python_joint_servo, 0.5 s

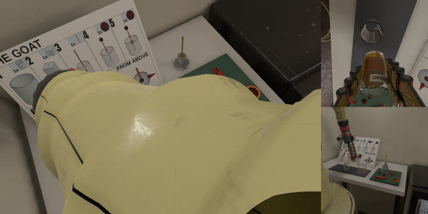R joints -39 10 48 71 -21 55 111, 540 309 126, 14 -26 -96, 86 51 -1, 45. Torso joints 258. Camera 366 274 610, 41 -3 -91, -21 -97 -7
arm.servo_j([-0.679, 0.179, 0.845, 1.237, -0.361, 0.959, 1.936])
arm.gripper.move(0.045)
torso.move(0.258)

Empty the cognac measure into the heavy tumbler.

arm.servo_j([-0.654, 0.173, 0.850, 1.246, -0.347, 0.948, 1.936])
arm.gripper.move(0.038)
